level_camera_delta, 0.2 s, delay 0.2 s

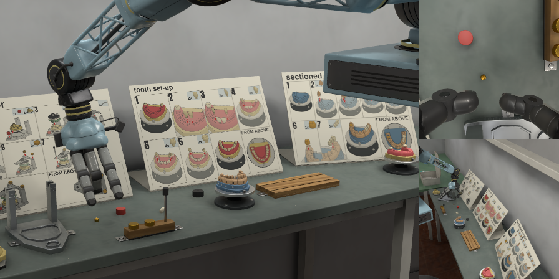R -268 521 1552, 15 99 -4, 37 -10 -92, 24, tips 0 -25 158, 30 125 157, 0 22 160, -30 125 157. Camera 600, 0 25 97, 100 -1 0

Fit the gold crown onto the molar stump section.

R500534499500506496501t500500500i500500501m500500500r500500500
